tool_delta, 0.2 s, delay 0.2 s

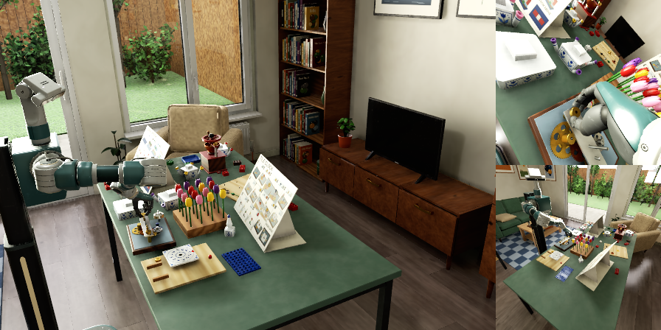R -509 944 1751, -2 100 0, 59 1 81, 15, tips 15 33 124, 24 63 125, 6 62 125, -10 40 63, -21 39 57. Base. Camera 1787, -1 38 92, 100 4 0

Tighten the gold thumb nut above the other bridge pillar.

R500502499499500607485t502513496i499494498m500495498r500500495l500500497 B500500500
